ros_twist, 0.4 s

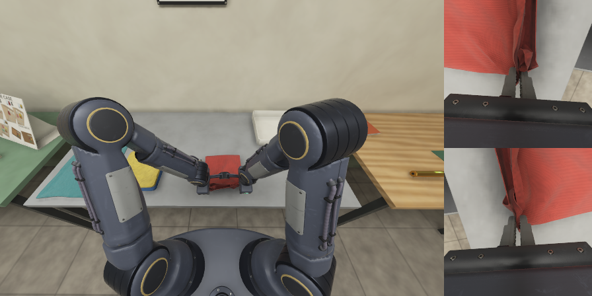R 378 -93 40, 26 6 -97, 97 2 26, 7. L 374 75 39, 25 -5 -97, -97 -2 -25, 6. Base. Head 0 50. Camera 50 0 709, 64 0 -77, 0 -100 0

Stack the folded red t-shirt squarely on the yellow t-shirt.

right_twist: {linear: {x: 0.032, y: 0.001, z: 0.067}, angular: {x: 0.00, y: 0.17, z: 0.00}}
right_gripper: {position: 0.008}
left_twist: {linear: {x: 0.031, y: 0.001, z: 0.065}, angular: {x: 0.00, y: 0.17, z: 0.00}}
left_gripper: {position: 0.008}
cmd_vel: {linear: {x: 0.000, y: 0.000}, angular: {z: 0.000}}
head: {pan: 0.00, tilt: 0.00}
